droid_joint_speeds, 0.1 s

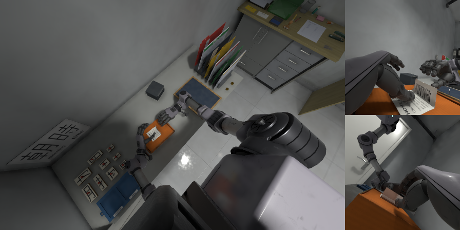R joints 10 15 56 113 -99 -112, 376 -136 118, 6 88 -47, 1 47 88, 28, tips 15 25 124, 22 68 125, 5 69 125, -13 68 122, -33 69 110. L joints -3 -6 73 105 -56 -76, 415 -45 111, 18 -91 -36, -77 10 -63, 74, tips 18 -4 125, 25 -93 125, 5 -93 125, -15 -93 122, -38 -92 108. Torso joints 616. Base. Camera 196 -38 901, 22 -23 -95, -73 -69 0

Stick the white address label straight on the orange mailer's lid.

[0.00, 0.00, 0.00, 0.00, 0.00, 0.00, 0.71, 0.000, 0.000, 0.000, 0.000, 0.000, 0.000, 0.000, 0.000, 0.000, 0.000, 0.000, 0.000, 0.000, 0.000, 0.000, 0.00, 0.00, 0.00, 0.00, 0.00, 0.00, 0.03, 0.000, 0.000, 0.000, 0.000, 0.000, 0.000, 0.000, 0.000, 0.000, 0.000, 0.000, 0.000, 0.000, 0.000, 0.000, 0.000, 0.000, 0.000, 0.00]
